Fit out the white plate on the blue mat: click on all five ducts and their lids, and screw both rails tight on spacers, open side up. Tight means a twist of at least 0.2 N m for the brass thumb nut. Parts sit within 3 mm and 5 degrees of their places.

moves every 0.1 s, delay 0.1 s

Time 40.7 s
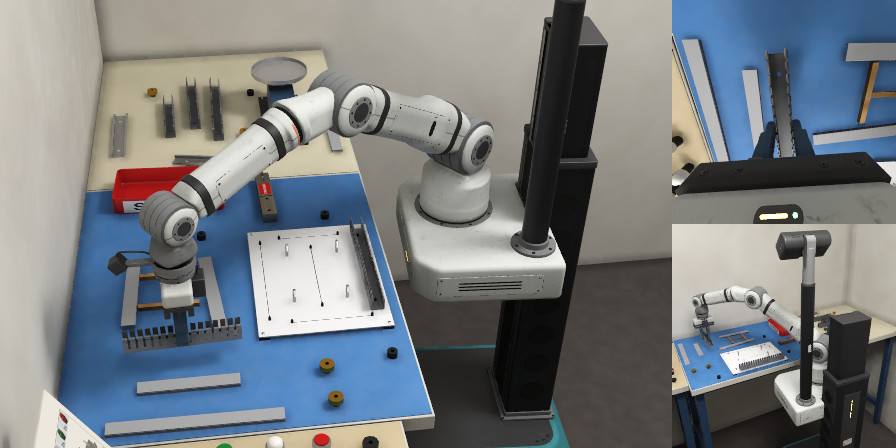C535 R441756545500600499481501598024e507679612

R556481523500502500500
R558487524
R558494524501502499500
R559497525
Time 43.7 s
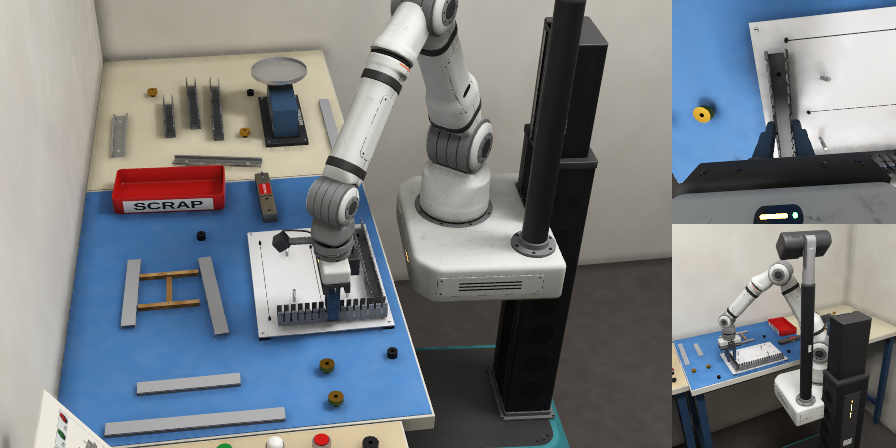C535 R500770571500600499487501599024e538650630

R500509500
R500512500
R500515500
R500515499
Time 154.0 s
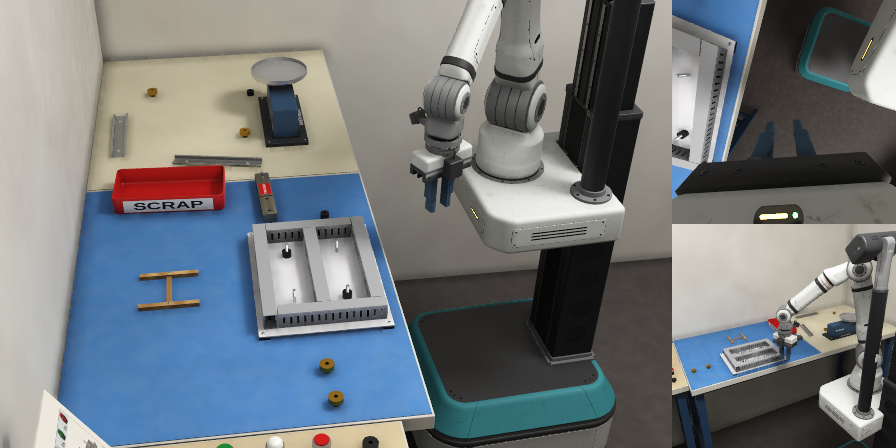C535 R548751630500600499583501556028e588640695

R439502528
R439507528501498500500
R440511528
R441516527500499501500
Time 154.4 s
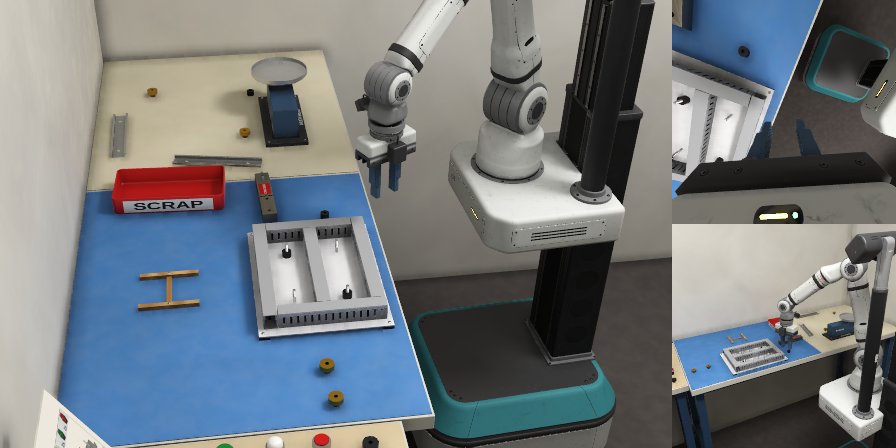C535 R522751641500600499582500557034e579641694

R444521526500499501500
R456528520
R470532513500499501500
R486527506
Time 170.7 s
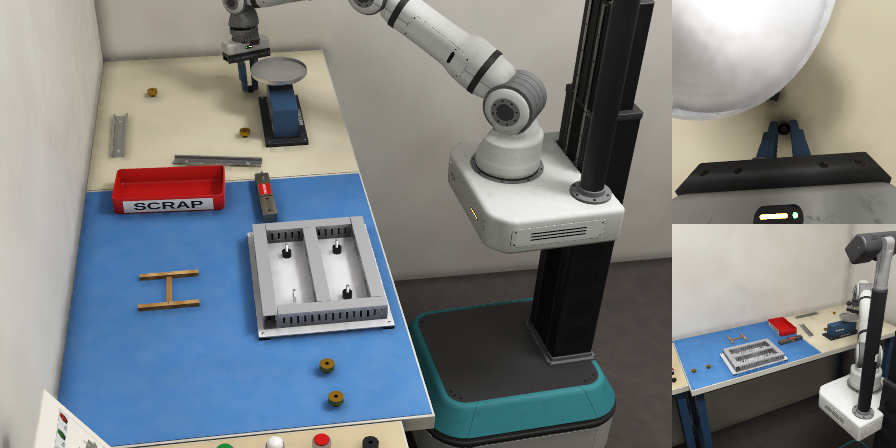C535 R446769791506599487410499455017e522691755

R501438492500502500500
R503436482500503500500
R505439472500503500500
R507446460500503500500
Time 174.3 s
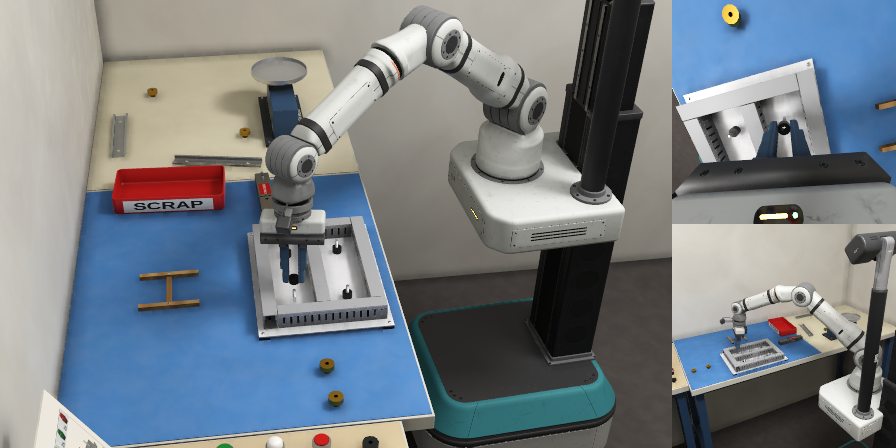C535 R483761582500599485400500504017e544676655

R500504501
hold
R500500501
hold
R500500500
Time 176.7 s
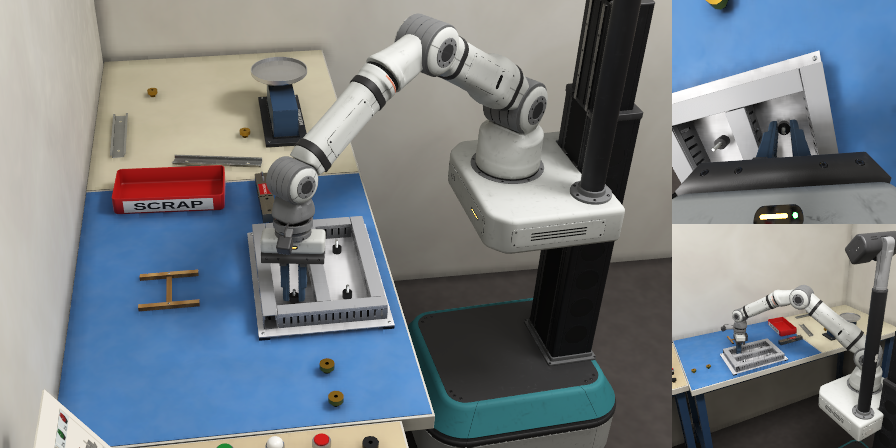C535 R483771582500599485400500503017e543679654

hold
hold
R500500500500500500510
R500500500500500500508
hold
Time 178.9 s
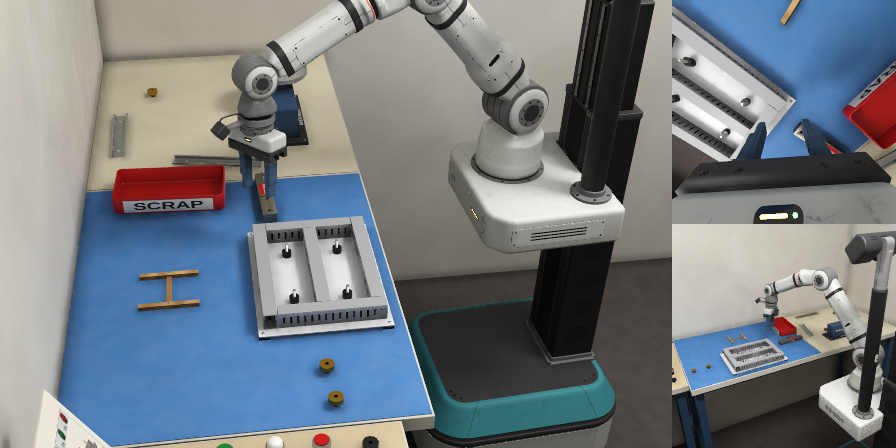C535 R463748639499600492427505568051e542661682

R478503562501525498500
R479505562501525498500
R479506562502524499500
R479507561502523499500
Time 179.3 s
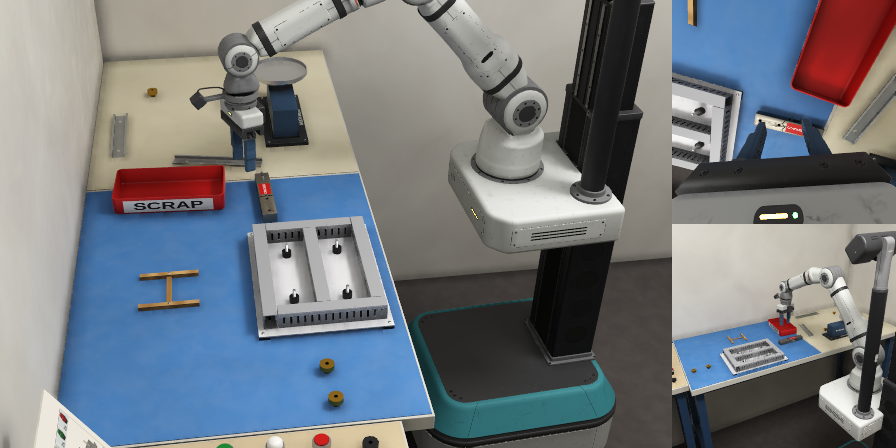C535 R453749666500600493457506590051e538660693

R479510561502522499500
R479513561502521499500
R480518559503519500500
R482522554503516500500
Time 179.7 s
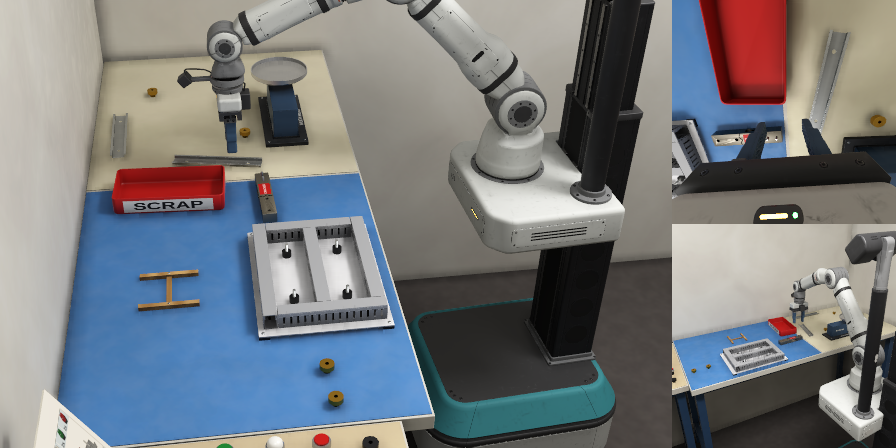C535 R444754692500600496488504599051e532664703

R487528539502512500500
R492532523502508500500
R497527510502504500500
R499519503
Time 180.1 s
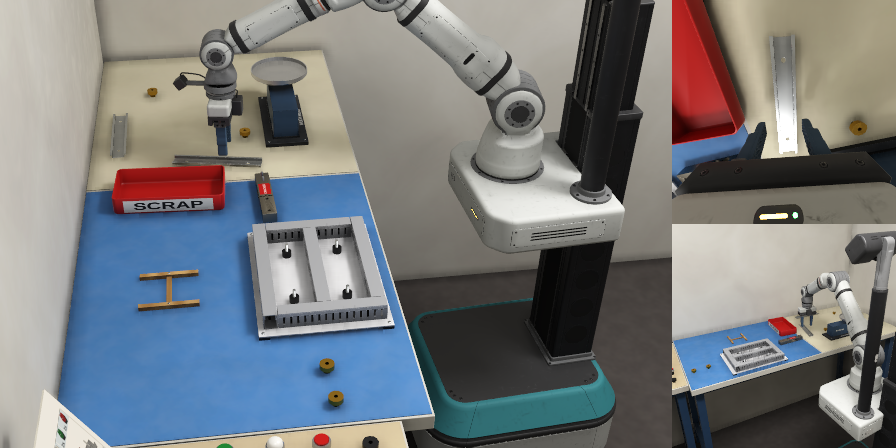C535 R439766707500600499504501600051e525670710

R500510500
hold
hold
hold
hold
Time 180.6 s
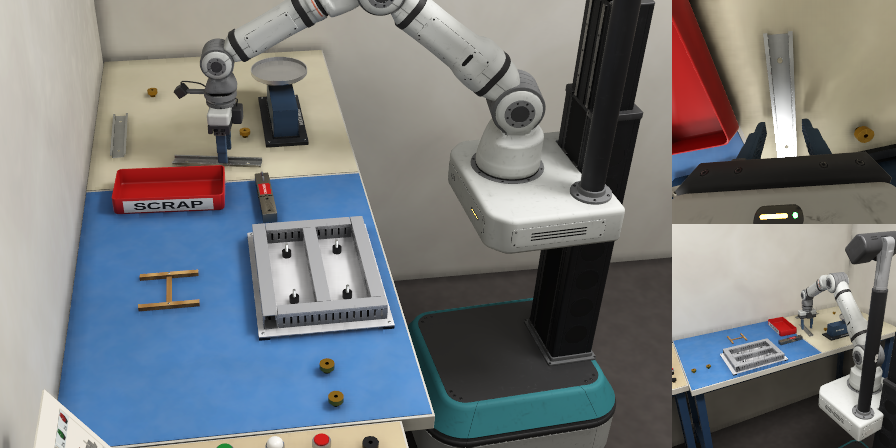C535 R439770707499600499504501600051e523672710

R495502500500501500500
R490505501
R488509501
R491509501500500500489
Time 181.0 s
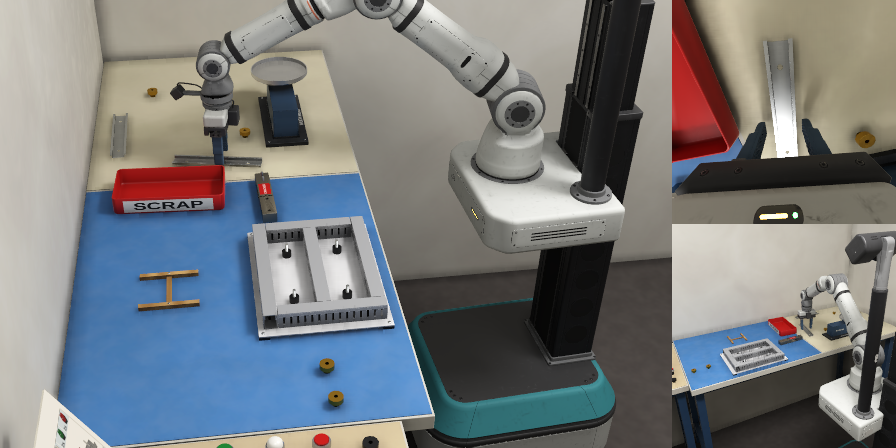C535 R436772707500600500505501600051e521674710

R495507500
R498505500
hold
R500501500
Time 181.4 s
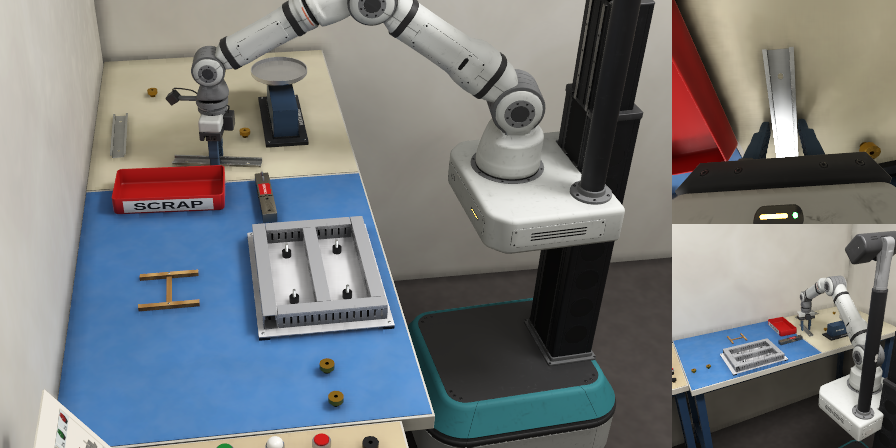C535 R434775707500600500505501600040e519678710

hold
R500500500500501500460
hold
hold
hold
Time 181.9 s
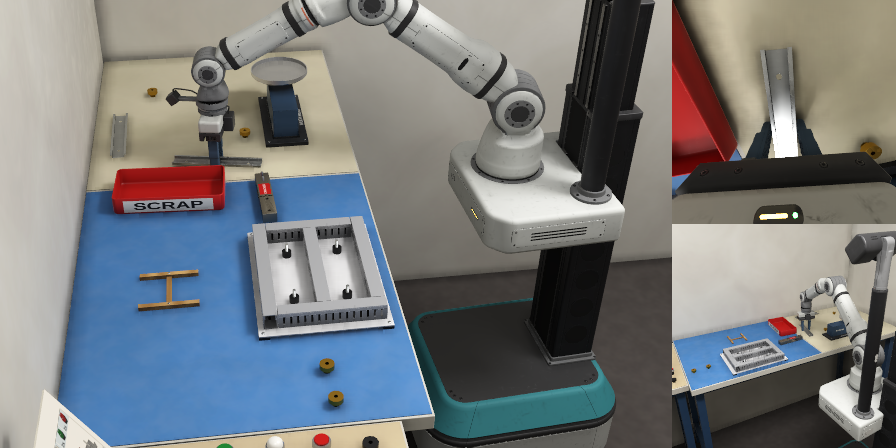C535 R434775707500600500506500600035e519678710

hold
hold
R500482500
R501464499
R505455491500503501500
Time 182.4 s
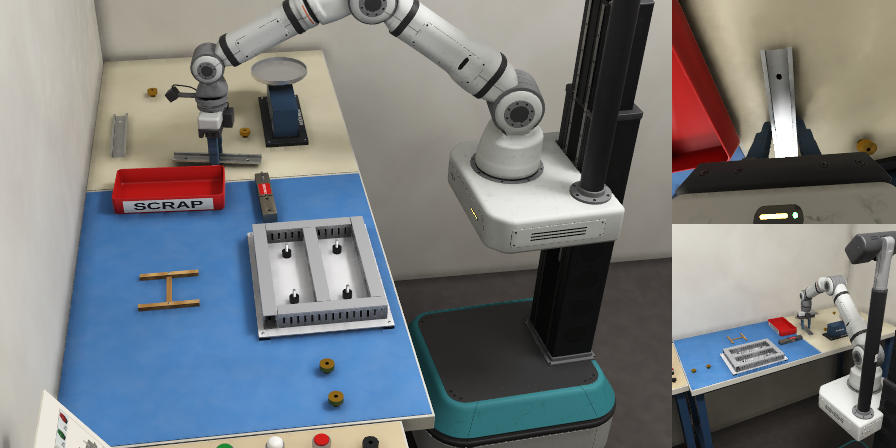C535 R434768707500600499506501600034e521675710

R509458479500508500500
R516466461500513500500
R522473446500517500500
R527480439500520500500
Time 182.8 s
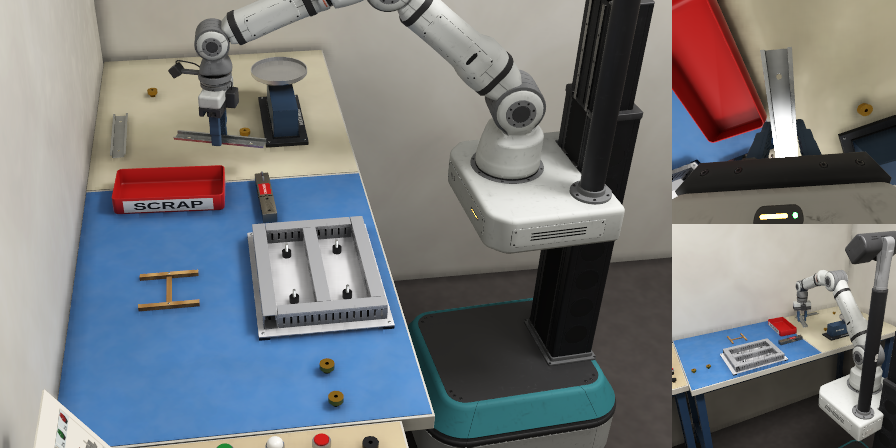C535 R440753692499600500524501597034e529667703

R527485438500522500500
R527490437499524500500
R527493436499525499500
R527495436499526499500
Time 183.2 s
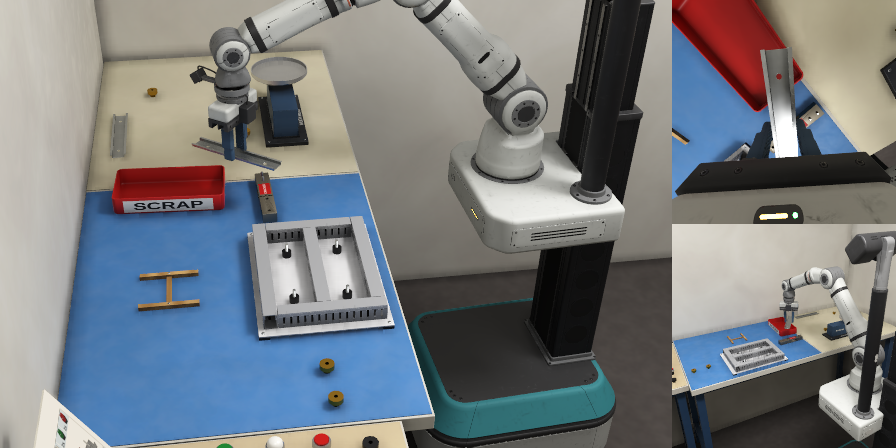C535 R452748665499600500556501583034e537662692

R527497437500526500500
R527499437500526500500
R527501436499525500500
R526504436499525500500
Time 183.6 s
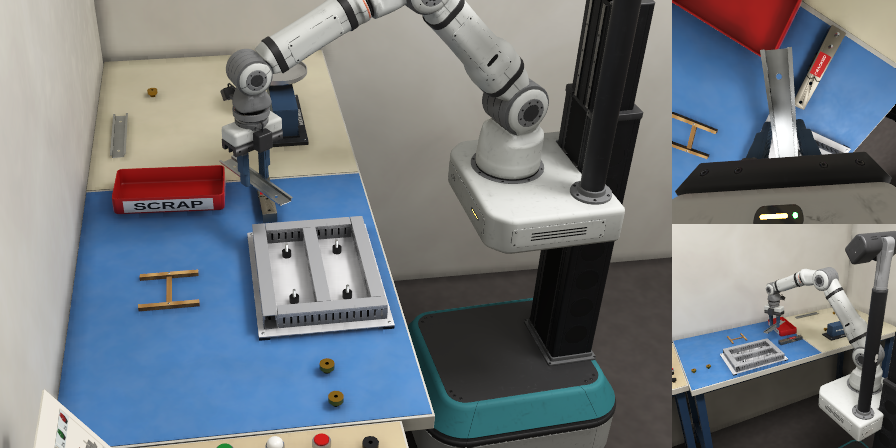C535 R463747641500600500580500560034e541661684

R527506436499524500500
R527511437500522500500
R525515440500520500500
R522523449499517500500
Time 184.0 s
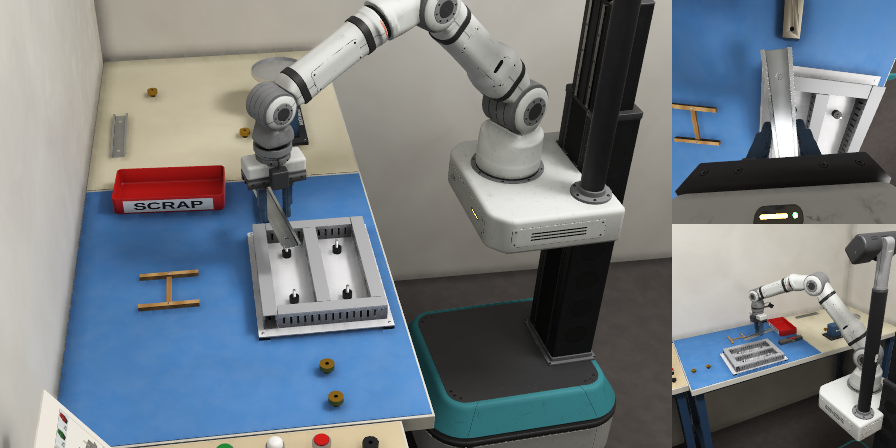C535 R475751614500600500595500530034e544665671

R517528461499513500500
R509524479499508500500
R503517493
R500509500
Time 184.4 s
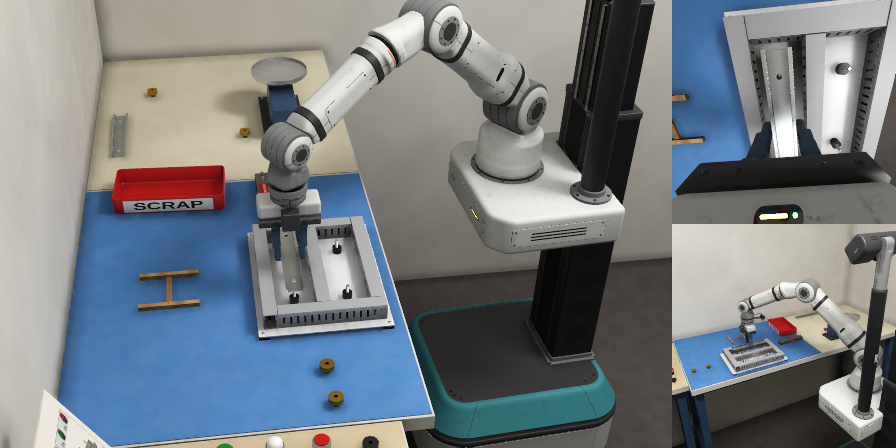C535 R481761599500600499599500514034e544671661

R500505501
hold
R500501501
hold
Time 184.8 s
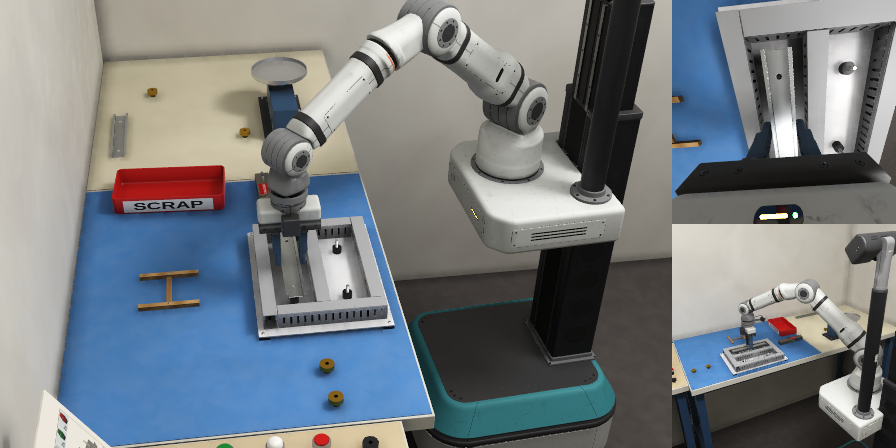C535 R481764600500600499599500514034e544672660

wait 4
R500500500
R500502500
R500504501
R500505501
R500505500
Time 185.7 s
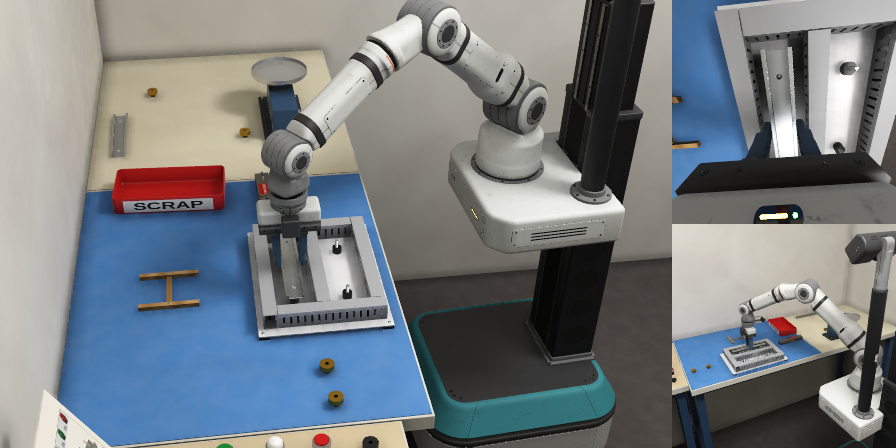C535 R481765600500600499599500514034e543673660

R500505500
R500506500
R500505500
R500505500
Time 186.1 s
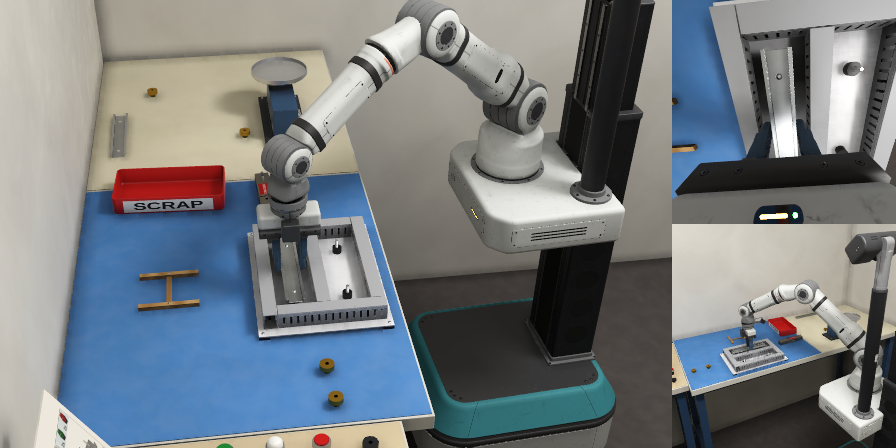C535 R480768600500600499599500514034e543674659

R500505500
R500504501
hold
R500500500
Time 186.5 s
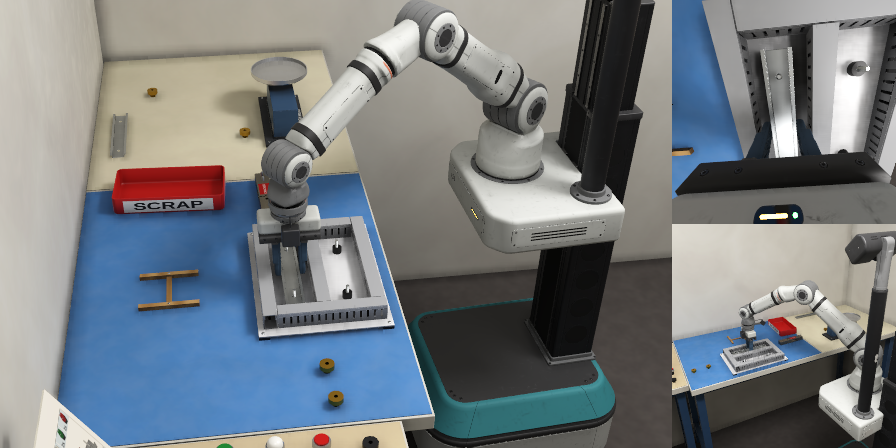C535 R480770600500600499599500514034e542674659

hold
hold
R500500500500500500510
R500500500500500500507
hold
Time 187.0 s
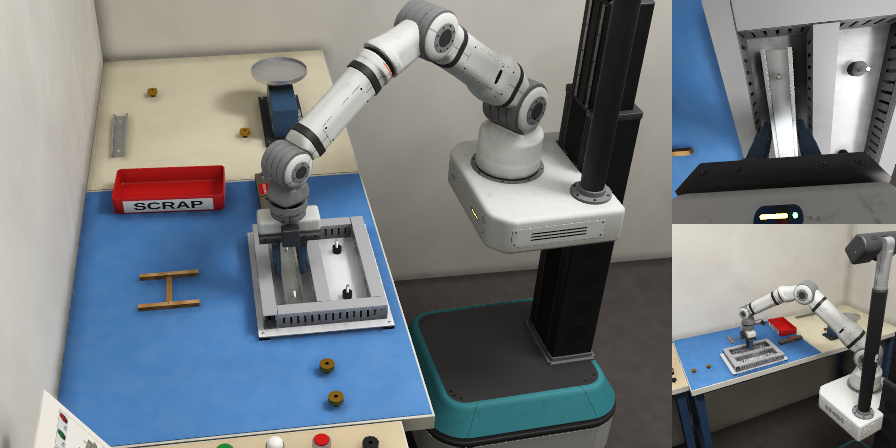C535 R480770600500600499599500514037e542674659

hold
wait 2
R501484500
R500468502
R497462513500496501500
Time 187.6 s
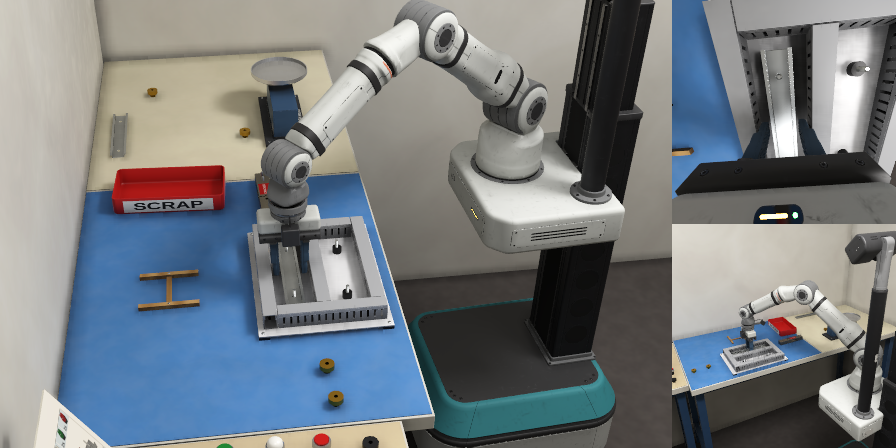C535 R480768600500600499599500514041e543673660

R494466527501492500500
R490473544500488500500
R487480557500485500500
R486486563500482500500
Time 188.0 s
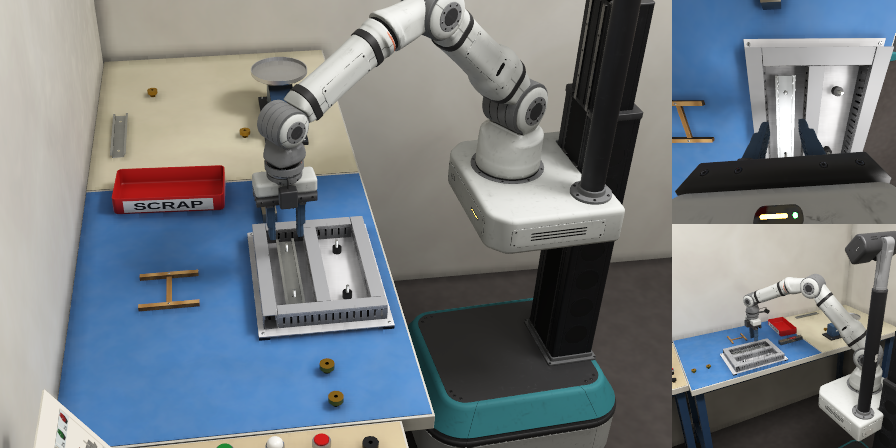C535 R477752614499600499596501527041e546663672

R485490564501481500500
R485493564501480500500
R485495565501478500500
R486497565500477500500
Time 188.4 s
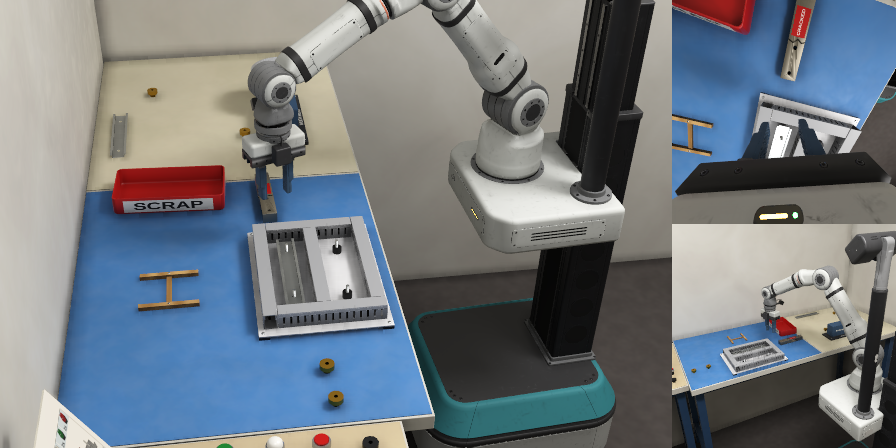C535 R470748641499600499584501554041e547656685

R486498565500477500500
R485500565501477500500
R485501564501476500500
R485503564501476500500
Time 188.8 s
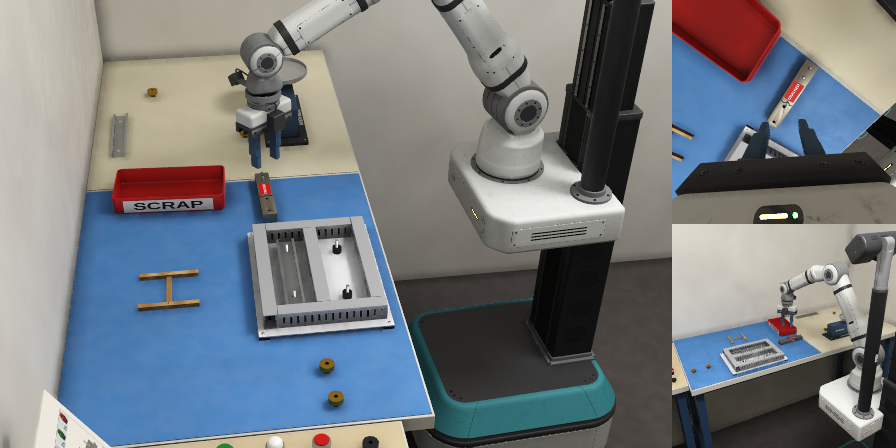C535 R465748666499600499565502576041e547654695

R485504565501477500500
R485505565501477500500
R485507564500478500500
R486509563500479500500
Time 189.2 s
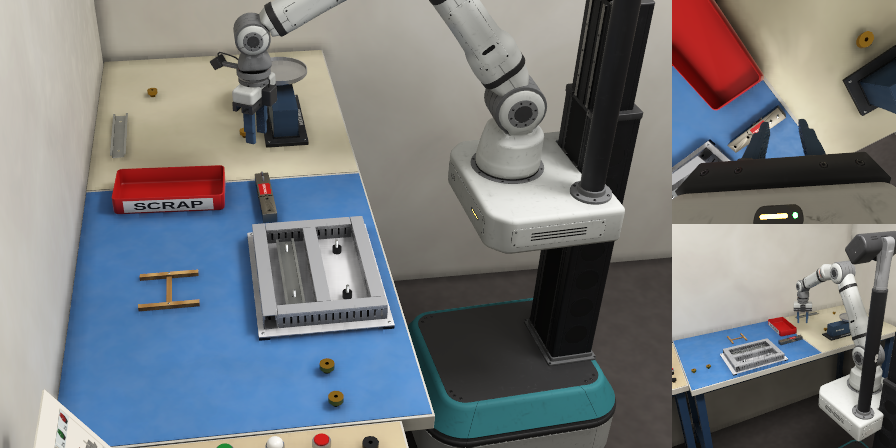C535 R458749694499600499535501594041e543655705

R486511563501480500500
R486514563501481500500
R486519560501483500500
R488525550501486500500
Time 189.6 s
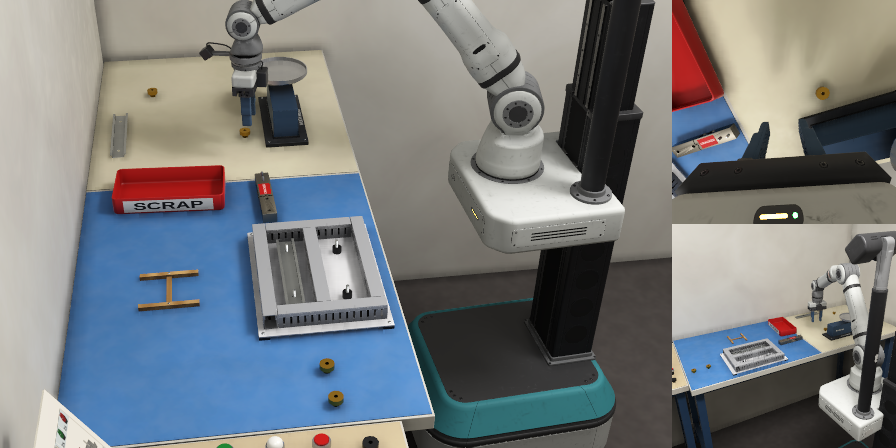C535 R451754721499600499506501600041e537659716

R491528536500489500500
R495525519500494501500
R499519506
R501510499
